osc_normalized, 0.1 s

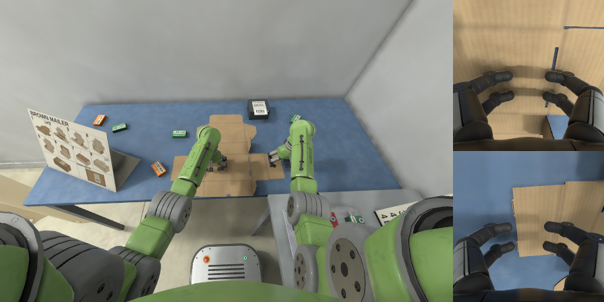R 520 -281 22, -1 11 -99, 0 99 11, 46, tips 18 -31 131, 18 31 130, -18 31 131, -18 -31 131. L 525 53 -1, 1 0 -100, 1 100 0, 46, tips 19 31 130, 18 -31 129, -18 -31 129, -18 31 129. Base. Head -2 56. Camera 101 -4 775, 56 -2 -83, -3 -100 0

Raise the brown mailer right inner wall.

[-0.002, 0.000, -0.002, 0.000, 0.000, 0.000, 0.28, 0.000, 0.000, 0.000, 0.000, 0.000, 0.000, 0.000, 0.000, 0.000, 0.000, 0.000, 0.000, 0.000, 0.000, 0.000, 0.000, 0.000, 0.000, 0.25, 0.000, 0.001, 0.006, 0.000, 0.001, 0.006, 0.000, 0.000, 0.000, 0.000, 0.000, 0.000, 0.000, 0.000, 0.000, 0.000, 0.000]
